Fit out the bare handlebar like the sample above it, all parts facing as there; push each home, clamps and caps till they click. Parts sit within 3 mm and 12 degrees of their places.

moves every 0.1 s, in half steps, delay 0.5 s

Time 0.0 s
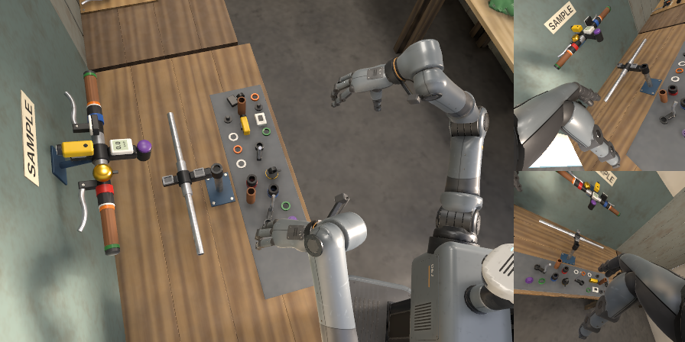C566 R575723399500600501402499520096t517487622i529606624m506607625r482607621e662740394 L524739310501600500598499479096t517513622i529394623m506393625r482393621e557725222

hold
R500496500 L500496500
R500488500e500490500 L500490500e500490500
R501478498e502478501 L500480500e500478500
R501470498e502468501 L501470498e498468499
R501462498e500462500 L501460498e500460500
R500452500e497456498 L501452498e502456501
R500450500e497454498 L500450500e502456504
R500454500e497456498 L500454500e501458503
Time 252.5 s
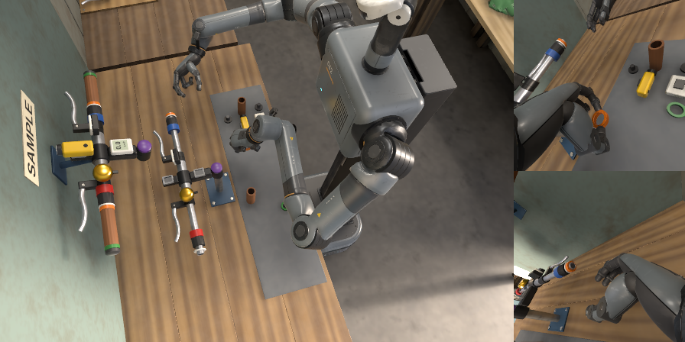C566 R450801467527536411405528483048t517513624i526578624m506579625r487540566e544751519 L502810410521598497594480473016t517476607i526432609m506455564r487458557e545762319

R594514493535480524500m500501500 L483446396533466487500e587464432
R589512486532480521500t500499500 L480454394535466488500
R578510480527482518500e540440511 L475458394536466489500
R558506482519486511500 L471464394538468489500
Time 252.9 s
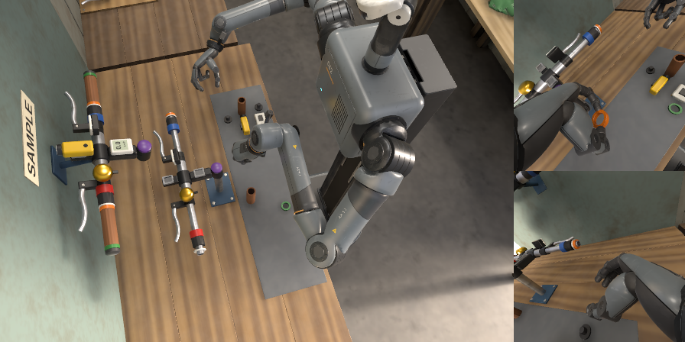C566 R468804474524561424403512478044t517516624i526576624m506577625r487540566e560742526 L505792393534593515594467494016t517476607i526432609m506455564r487458557e554758307

R536504489512492507500 L467470392541468489500
R517502494507496504500 L463478391541468489500
L460488392540468490500e540510507
R500502500 L458498396541466493500
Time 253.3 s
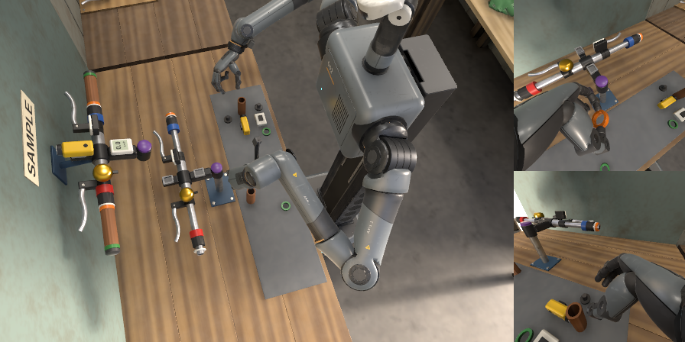C566 R487807473520582446406501467044t517517624i526577624m506577624r487540567e575730530 L502780371535581547590457509016t517476607i526432609m506455564r487458557e572751293

R500502500 L455510396541466493500
L452526402540468495500
L449540411539468497500
L448556425535468499500
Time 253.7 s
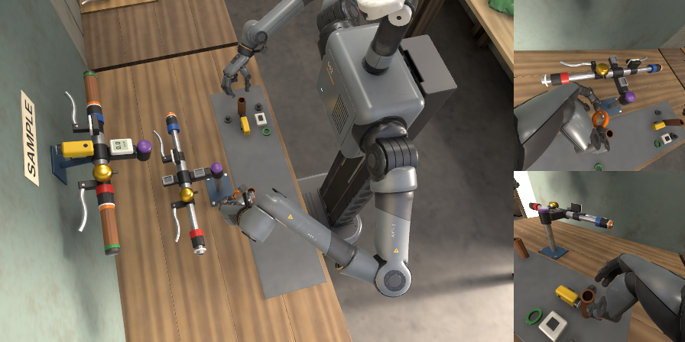C566 R494808470519587454408499461044t517516624i526577624m506577624r487540567e578722531 L494773348525559577583446515016t517476607i526432609m506455564r487458557e588747288

L447570435533468503500
L450576451529472505500
L455574465522476506500
L466558478515482506500
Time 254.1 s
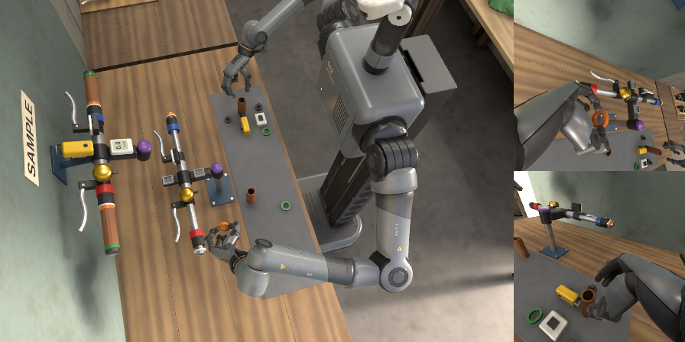C566 R494808470519587454408500461044t517516624i526577624m506577624r487540567e578722531 L483776326505531595576437517016t517476607i526432609m506455564r487458557e591752292

L479538488509488505500
L491520495503494502500
L497508498
hold
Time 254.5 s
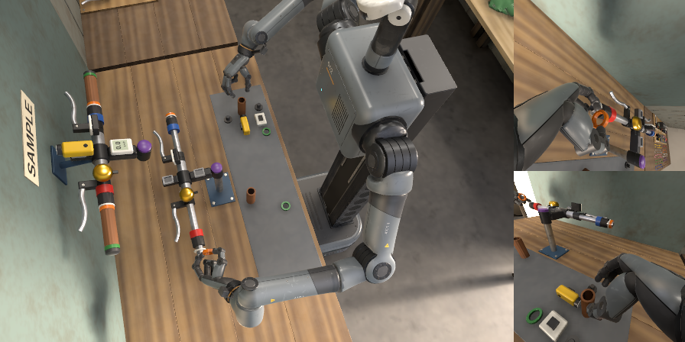C566 R494809470519587454408500461044t517516624i526577624m506577624r487540567e578722531 L471790313483506598574435517016t517476607i526432609m506455564r487458557e585761299

hold
L500500500500500500500
hold
hold
